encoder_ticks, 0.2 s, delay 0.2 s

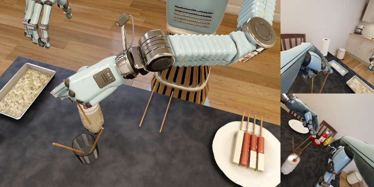R joints 15 98 17 119 -100 68 -141, 497 -338 374, 0 0 -100, 100 0 0, 108, tips 16 23 126, 25 155 127, 7 155 127, -11 156 122, -28 156 103. L joints 85 20 -48 62 81 -42 44, 649 -232 340, -35 -67 -66, -88 47 0, 0, tips 19 -80 126, 17 -97 127, 7 -70 80, -10 -63 61, -22 -62 53. Torso joints 359. Camera 947 61 804, -57 -19 -80, -32 95 0
2216,3163,2238,3407,915,2822,443,108,16,23,126,25,155,127,7,155,127,-11,156,122,-28,156,103,3018,2275,1497,2756,2971,1566,2551,0,19,-80,126,17,-97,127,7,-70,80,-10,-63,61,-22,-62,53,359

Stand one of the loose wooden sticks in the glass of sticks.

2216,3163,2239,3407,917,2822,442,108,16,23,126,25,155,127,7,155,127,-11,156,122,-28,156,103,3041,2180,1510,2582,3000,1596,2450,0,16,-84,125,18,-94,126,7,-68,77,-10,-64,61,-21,-62,54,359
